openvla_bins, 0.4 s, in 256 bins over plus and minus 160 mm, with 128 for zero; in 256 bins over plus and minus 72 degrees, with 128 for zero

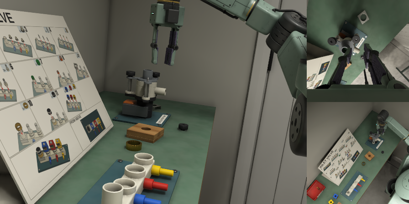R 26 -127 971, -10 97 22, 93 2 36, 33. Base. Camera 261, 10 -97 -21

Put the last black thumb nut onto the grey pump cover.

157 177 90 129 122 126 80 128 128 128
